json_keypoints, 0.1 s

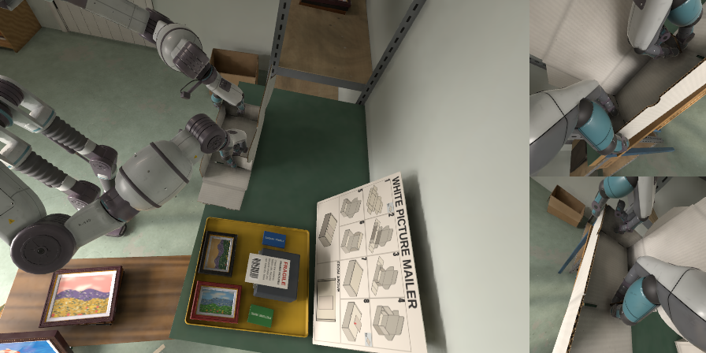R 746 -24 872, 22 -15 -97, 41 91 -5, 0, tips 20 39 153, 27 57 151, 8 58 77. L 680 178 905, -2 31 -95, -100 4 3, 33, tips 22 -21 153, 21 -96 155, 9 -54 94. Base. Camera 818 -557 1692, 4 51 -86, 98 14 12
{"right": {"points": [720.1, -6.1, 987.6, 742.1, -32.7, 872.2, 750.3, -14.5, 871.3], "thumb": [19.9, 39.2, 152.7], "index": [26.5, 56.8, 151.0], "middle": [8.4, 57.6, 77.2]}, "left": {"points": [682.4, 140.7, 1019.2, 653.9, 178.8, 905.9, 707.0, 176.9, 904.4], "thumb": [21.6, -21.5, 153.4], "index": [21.3, -95.8, 155.1], "middle": [8.5, -54.3, 93.5]}, "base": [0.0, 0.0, 0.000]}

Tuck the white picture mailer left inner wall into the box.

{"right": {"points": [721.3, -12.4, 957.0, 741.6, -37.9, 841.1, 749.8, -19.7, 840.2], "thumb": [23.3, 54.6, 148.7], "index": [27.1, 53.8, 149.9], "middle": [8.4, 55.8, 78.3]}, "left": {"points": [678.3, 155.5, 1022.4, 657.0, 183.7, 904.6, 711.0, 182.8, 907.0], "thumb": [21.6, -21.7, 153.4], "index": [18.5, -97.2, 155.3], "middle": [8.9, -54.5, 93.1]}, "base": [-0.1, 0.1, 0.000]}
